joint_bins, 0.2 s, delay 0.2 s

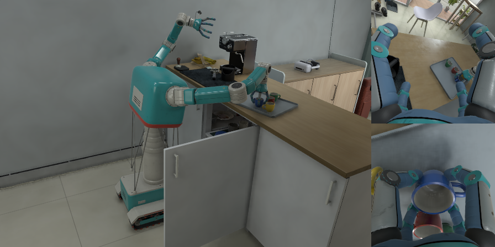R joints 96 68 -63 76 98 -105 -18, 558 -362 886, 0 0 -100, 65 76 0, 45, tips 0 -28 123, 29 0 123, 0 30 123, -29 0 123. L joints 109 65 -27 106 -104 81 28, 490 163 1247, 84 -48 -24, 10 -31 95, 120, tips 0 67 123, 66 0 123, 0 -66 123, -67 0 123. Torso joints 226. Base. Camera -672 -1843 1618, 40 81 -43, 90 -43 3

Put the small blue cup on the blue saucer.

131 131 130 133 126 128 130 61 128 128 128 128 128 128 128 128 128 128 128 128 128 128 128 128 128 128 128 242 128 128 128 128 128 128 128 128 128 128 128 128 128 128 128 128
